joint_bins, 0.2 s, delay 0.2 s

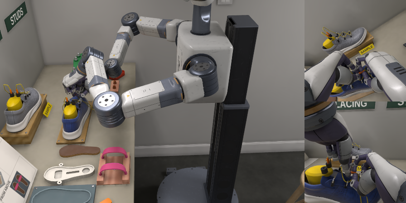R joints 86 42 -111 116 -2 -52 142, 598 -46 112, 41 60 -69, 91 -23 34, 0, tips 18 37 105, 25 52 107, 7 44 66, -10 40 58, -21 40 53. L joints 78 16 -77 96 45 -88 79, 591 -30 137, 0 -10 -99, -100 -5 0, 0, tips 15 -36 126, 16 -53 126, 7 -43 68, -10 -41 61, -21 -40 55. Torso joints 635. Base. Camera 272 1180 870, -2 -84 -54, -100 3 -1

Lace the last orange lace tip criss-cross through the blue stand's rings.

128 128 128 128 128 128 128 1 128 128 128 128 128 128 128 129 127 127 129 127 128 129 127 128 128 128 128 128 128 128 14 128 129 128 128 126 128 128 128 130 128 129 129 128 128 130 128 128 128 128
